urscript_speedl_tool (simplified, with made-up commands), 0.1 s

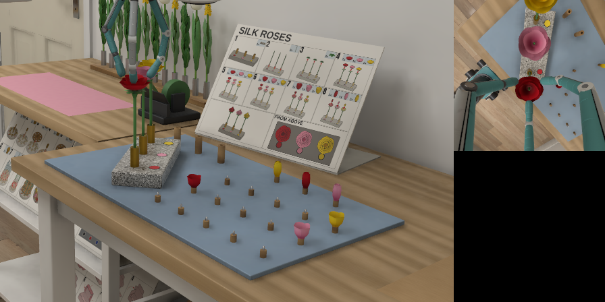R -163 289 1402, 0 100 0, 88 0 -47, 49, tips 0 -30 199, 27 15 199, -27 15 200. Base. Camera 515, 1 30 95, 100 -5 0

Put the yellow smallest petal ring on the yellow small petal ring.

speedl(in_tool([0.000, 0.000, 0.000, 0.00, 0.00, 0.00]), a=5)
rq_move(188)
set_thumb([0.000, 0.000, 0.000])
set_index([0.000, 0.000, 0.000])
set_middle([0.000, 0.000, 0.000])
set_base([0.000, 0.000, 0.00])
